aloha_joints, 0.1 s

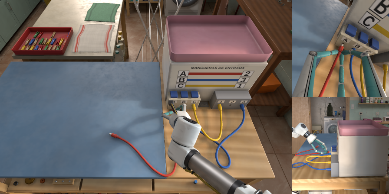R joints 54 107 -73 134 33 -39 163, 535 -508 43, 69 -12 -72, -17 -98 -1, 7, tips 0 -14 198, 7 7 197, 0 5 196. Torso joints 259. Camera 90 -315 771, 61 -7 -79, -12 -99 0
[0.936, 1.860, -1.267, 2.337, 0.578, -0.674, 2.843, 0.04, 0.000, -0.014, 0.198, 0.007, 0.007, 0.197, 0.000, 0.005, 0.196, 0.259]

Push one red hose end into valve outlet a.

[0.932, 1.842, -1.250, 2.324, 0.599, -0.683, 2.828, 0.15, 0.000, 0.011, 0.188, -0.020, -0.012, 0.182, 0.023, -0.013, 0.182, 0.259]
